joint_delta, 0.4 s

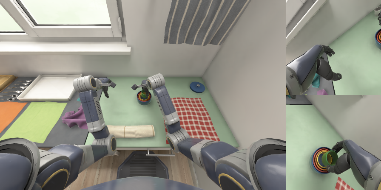R joints -17 31 -9 91 -2 -86 10, 538 -17 888, 0 0 -100, 97 26 0, 49, tips 15 14 124, 24 78 125, 6 78 125, -10 43 56, -22 41 51. L joints -11 25 20 110 -1 -92 -12, 519 229 928, 9 0 -100, -100 0 -9, 76, tips 15 -1 124, 24 -92 125, 6 -92 125, -10 -40 66, -21 -39 59. Torso joints 565. Base. Head 0 53. Camera 108 1 1419, 60 0 -80, 0 -100 0

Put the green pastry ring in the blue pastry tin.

R492498497499495502511486t501518497i499491499m500490497r500499500l500500500 L500500500500500500500501t500501500i500500500m500499500r500500500l500500500
